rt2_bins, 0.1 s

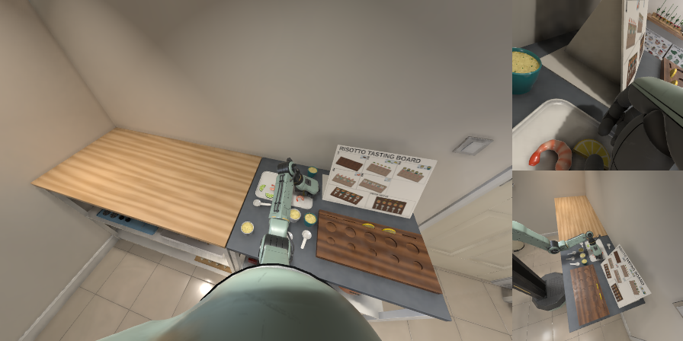R 715 -98 13, 17 -1 -99, 9 -100 3, 16, tips 22 32 129, 23 80 130, 8 52 90, -14 48 80. Base. Camera 107 20 787, 66 18 -73, 26 -96 0

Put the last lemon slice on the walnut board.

0 128 128 126 128 128 128 219 128 128 128 128 128 128 128 128 128 128 128 128 128 128 128
